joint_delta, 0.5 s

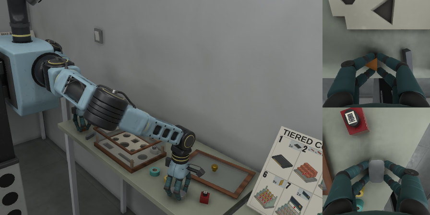R joints 92 98 -123 93 -92 59 -19, 318 -558 20, 0 0 -100, -96 -26 0, 30, tips 19 -22 131, 19 23 131, -19 23 131, -19 -22 131. L joints 78 33 -114 122 -116 71 4, 307 79 19, 0 0 -100, -1 -100 0, 3, tips 19 8 131, 19 -11 130, -19 -9 130, -19 9 130. Torso joints 745. Base. Camera -318 -1092 704, 65 65 -40, 72 -69 4

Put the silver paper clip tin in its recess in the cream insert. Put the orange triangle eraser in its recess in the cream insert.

R524553590579473618511485t500505499i500490498m500491498r500510497 L533516528538541531501497t500497499i500506498m500504499r500496498 B500500500
